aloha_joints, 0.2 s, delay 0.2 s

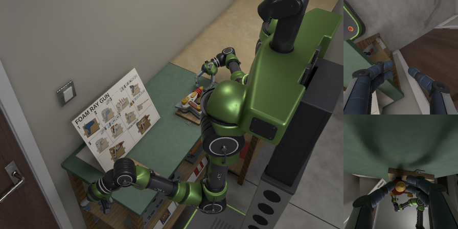R joints 53 22 63 71 -104 138, 445 -430 49, -7 83 -55, -96 -20 -19, 24, tips 0 -21 145, 12 20 147, -12 20 147. L joints 32 -8 131 -14 -71 -156, 420 458 137, 23 11 -97, 55 80 22, 30, tips 0 24 146, 12 -24 146, -12 -23 146. Torso joints 668. Base. Camera -106 829 1281, 34 -59 -73, -85 -53 3
[0.562, -0.143, 2.284, -0.242, -1.238, -2.730, 0.24, 0.000, 0.024, 0.146, 0.012, -0.024, 0.146, -0.012, -0.023, 0.146, 0.921, 0.383, 1.103, 1.233, -1.815, 2.416, 0.19, 0.000, -0.021, 0.145, 0.012, 0.020, 0.147, -0.012, 0.020, 0.147, 0.668, 0.000, 0.000, 0.000]

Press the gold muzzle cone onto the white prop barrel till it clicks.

[0.562, -0.143, 2.284, -0.242, -1.238, -2.730, 0.24, 0.000, 0.024, 0.146, 0.012, -0.024, 0.147, -0.012, -0.023, 0.146, 0.921, 0.382, 1.104, 1.233, -1.815, 2.417, 0.10, 0.000, -0.015, 0.145, 0.012, 0.013, 0.147, -0.012, 0.013, 0.147, 0.668, 0.000, 0.000, 0.000]
